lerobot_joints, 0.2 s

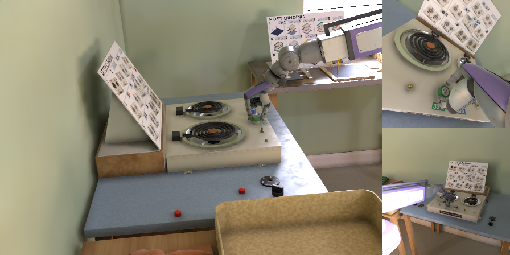R joints 3 76 54 -6 -40 11, 681 -31 85, 0 1 -100, 98 -18 -1, 7, tips 15 28 122, 15 67 123, 7 32 72, -8 29 66, -16 31 57. Torso joints 692. Base. Camera 731 1395 662, 11 -91 -39, -99 -9 -8
{"j1.pos": 3.1, "j2.pos": 76.4, "j3.pos": 54.4, "j4.pos": -6.0, "j5.pos": -40.0, "j6.pos": 11.0, "grip.pos": 7, "thumb_x.pos": 14.8, "thumb_y.pos": 27.7, "thumb_z.pos": 121.9, "index_x.pos": 15.3, "index_y.pos": 66.7, "index_z.pos": 122.8, "middle_x.pos": 6.8, "middle_y.pos": 32.3, "middle_z.pos": 72.4, "ring_x.pos": -8.1, "ring_y.pos": 28.7, "ring_z.pos": 66.0, "little_x.pos": -16.4, "little_y.pos": 30.7, "little_z.pos": 57.2, "t1.pos": 692.0, "forward.pos": 0.0, "left.pos": 0.0, "turn_left.pos": 0.0}

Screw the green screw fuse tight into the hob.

{"j1.pos": -1.1, "j2.pos": 76.5, "j3.pos": 61.0, "j4.pos": -24.9, "j5.pos": -46.5, "j6.pos": 43.1, "grip.pos": 0, "thumb_x.pos": 17.0, "thumb_y.pos": 44.6, "thumb_z.pos": 116.9, "index_x.pos": 17.5, "index_y.pos": 50.5, "index_z.pos": 119.3, "middle_x.pos": 6.8, "middle_y.pos": 32.1, "middle_z.pos": 70.2, "ring_x.pos": -8.1, "ring_y.pos": 28.7, "ring_z.pos": 63.1, "little_x.pos": -16.2, "little_y.pos": 30.7, "little_z.pos": 57.9, "t1.pos": 692.0, "forward.pos": 0.0, "left.pos": 0.0, "turn_left.pos": 0.0}
